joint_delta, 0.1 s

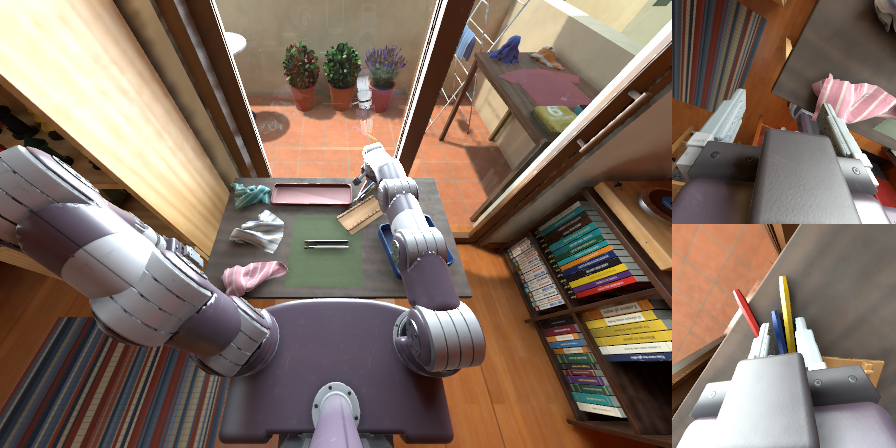R joints -6 86 -3 31 -14 52 54, 697 -166 25, 26 -16 -95, -65 -75 -5, 31. L joints 54 16 25 110 0 29 -36, 262 463 131, 0 0 -100, 30 -95 0, 94. Torso joints 703. Base. Head 0 57. Camera 13 2 765, 54 0 -84, 0 -100 0

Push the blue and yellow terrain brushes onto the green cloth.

R500509498492499500500500 E499500
